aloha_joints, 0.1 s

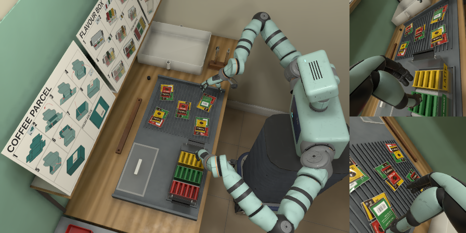R joints 103 82 -85 131 87 -81 104, 495 -206 149, -5 1 -100, 100 -2 -5, 79, tips 12 -7 104, 18 85 106, 3 85 105. L joints 75 77 -47 108 118 -73 12, 538 204 178, 1 1 -100, -56 83 0, 27, tips 12 -19 104, 18 -60 105, 4 -58 105. Torso joints 153. Base. Camera 655 699 1343, 1 -52 -85, -100 -7 2
[1.305, 1.348, -0.818, 1.890, 2.058, -1.267, 0.205, 0.34, 0.012, -0.019, 0.104, 0.018, -0.060, 0.105, 0.004, -0.058, 0.105, 1.805, 1.438, -1.490, 2.288, 1.521, -1.419, 1.821, 0.98, 0.012, -0.007, 0.104, 0.018, 0.085, 0.106, 0.003, 0.085, 0.105, 0.153, 0.000, 0.000, 0.000]

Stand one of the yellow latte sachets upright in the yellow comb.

[1.355, 1.357, -0.873, 1.912, 1.888, -1.248, 0.510, 0.32, 0.012, -0.018, 0.104, 0.018, -0.059, 0.105, 0.003, -0.058, 0.105, 1.806, 1.195, -1.534, 2.172, 1.489, -1.517, 2.032, 0.98, 0.012, -0.007, 0.104, 0.018, 0.085, 0.106, 0.003, 0.085, 0.105, 0.154, 0.000, 0.000, 0.000]
